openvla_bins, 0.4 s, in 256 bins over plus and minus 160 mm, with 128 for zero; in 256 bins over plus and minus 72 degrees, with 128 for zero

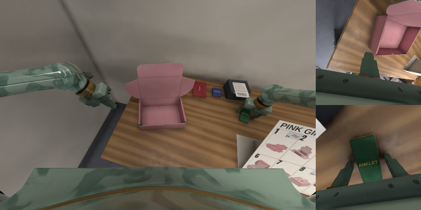R 519 55 702, 3 50 86, 87 41 -27, 75. L -200 4 532, 43 46 78, 90 -28 -33, 0. Base. Head 0 57. Camera 1435, 0 -54 -84

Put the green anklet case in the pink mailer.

128 128 129 128 128 128 82 128 128 128 128 128 128 0 128 128 128 128 128
